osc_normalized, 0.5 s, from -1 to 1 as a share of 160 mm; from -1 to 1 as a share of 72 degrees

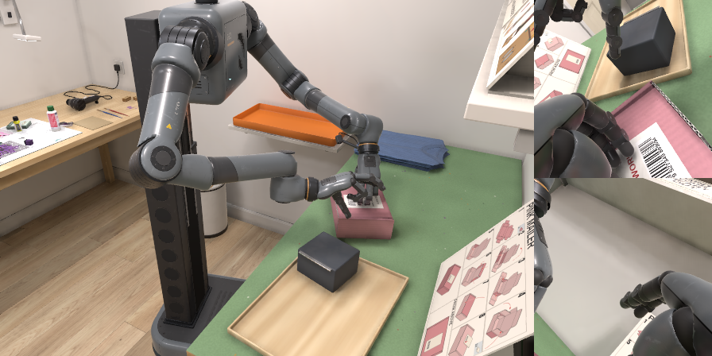R 523 -172 166, 76 13 -64, 62 18 77, 96, tips 17 -13 122, 29 104 124, 6 107 125, -13 40 67. L 527 -26 86, 1 1 -100, -17 99 1, 24, tips 17 -26 123, 25 -67 124, 6 -67 124, -13 -40 67. Base. Camera 460 -1123 741, -18 86 -49, 98 21 1

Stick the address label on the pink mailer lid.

[-0.001, -0.005, -0.003, 0.000, 0.000, 0.000, -1.00, 0.000, 0.000, 0.000, 0.000, 0.000, 0.000, 0.000, 0.000, 0.000, 0.000, 0.000, 0.000, -0.168, -0.026, -0.006, 0.000, 0.000, 0.000, 0.49, 0.001, -0.001, 0.006, 0.000, 0.000, 0.000, 0.000, 0.000, 0.000, 0.000, 0.000, 0.000, 0.000, 0.000, 0.000]
